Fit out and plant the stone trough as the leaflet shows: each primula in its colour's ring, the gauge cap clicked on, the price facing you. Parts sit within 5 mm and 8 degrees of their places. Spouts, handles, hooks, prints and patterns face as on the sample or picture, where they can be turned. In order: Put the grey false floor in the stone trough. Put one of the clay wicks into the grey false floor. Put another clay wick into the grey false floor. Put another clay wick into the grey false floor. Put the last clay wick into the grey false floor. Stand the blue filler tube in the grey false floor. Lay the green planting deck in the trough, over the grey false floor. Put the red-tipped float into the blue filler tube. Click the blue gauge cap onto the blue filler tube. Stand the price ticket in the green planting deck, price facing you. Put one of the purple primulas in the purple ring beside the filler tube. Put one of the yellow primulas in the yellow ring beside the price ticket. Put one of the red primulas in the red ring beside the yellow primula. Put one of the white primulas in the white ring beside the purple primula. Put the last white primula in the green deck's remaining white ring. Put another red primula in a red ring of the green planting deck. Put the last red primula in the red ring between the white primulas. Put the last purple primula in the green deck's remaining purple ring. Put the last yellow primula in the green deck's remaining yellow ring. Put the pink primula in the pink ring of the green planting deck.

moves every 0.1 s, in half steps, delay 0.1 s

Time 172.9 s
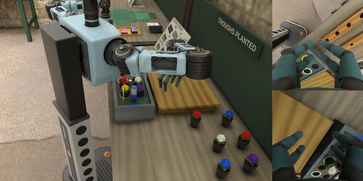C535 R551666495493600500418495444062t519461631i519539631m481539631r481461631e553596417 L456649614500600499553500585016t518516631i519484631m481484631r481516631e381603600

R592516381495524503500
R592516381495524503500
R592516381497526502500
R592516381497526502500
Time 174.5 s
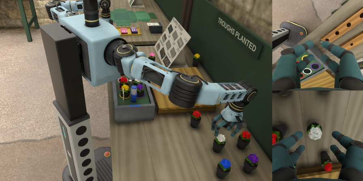C535 R602681431485599499402485487062t519461631i519539631m481539631r481461631e543605403 L456649614500600500553500585016t518516631i519484631m481484631r481516631e381603600

hold
R500498500499500498500
hold
R498502501t499505500i500495500m500495500r500505500
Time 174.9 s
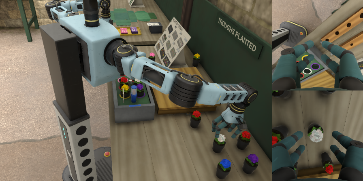C535 R602682431486599498402486487062t519461631i519539631m481539631r481461631e543605403 L456649614500600500553500585016t518516631i519484631m481484631r481516631e381603600

R497526502
R495554503t500505500m500495500r500505500
R494574502499500498500t500505500i500495500m500495500r500505500
R497578500t500505500i500495500m500495500r500505500
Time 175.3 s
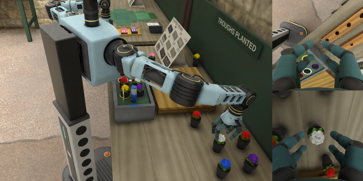C535 R602688431486599498402486487051t519467631i519534631m481534631r481466631e544605405 L456649614500600500553500585016t518516631i519484631m481484631r481516631e381603600

R497564500t500505500i500495500m500495500r500505500
R497546500t500505500i500495500m500495500r500505500
R497526500t500505500i500495500m500495500r500505500
Rt500505500i500494500m500495500r500505500
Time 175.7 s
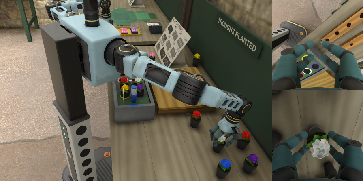C535 R602697431486599498402486487040t518473631i519529631m481529631r481472631e547606408 L456649614500600500553500585016t518516631i519484631m481484631r481516631e381603600

Rt500499500i500499500m500499500r500505500
R499500498t500501500i500498500m500498500r500502500
R499486498t500505499i500493498m500493498r500507498
R497466502t500509498i500487497m500488497r500511497
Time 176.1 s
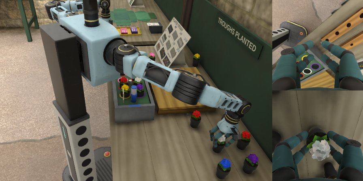C535 R602697431487599498402487487039t519473631i519529631m481528631r481473631e547606408 L456649614500600500553500585016t518516631i519484631m481484631r481516631e381603601

R484440519m500488497r500512497
R469418539t500506499i500490498m500491498r500509498
R451408559i500490498m500490498
R440406574t500507498i500488497m500489497r500511497
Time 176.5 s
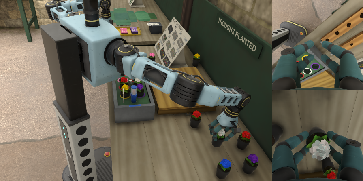C535 R598686436487599498402487487037t519474631i519527631m481527631r481474631e542605403 L456649614500600500553500585016t518516631i519484631m481484631r481516631e381603600

R432412587t500508498i500487497m500487497r500512497
R427420594t500509498i500486497r500513497
R421432600
R418444605
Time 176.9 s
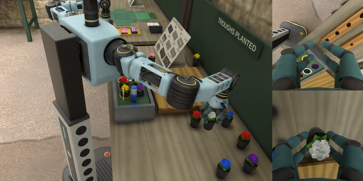C535 R588673451488599497402487487037t519474631i519527631m481527631r481474631e540605400 L456649614500600500553500585016t518516631i519484631m481484631r481516631e381603601

R415454609
R413464613
R412476614
R410484615
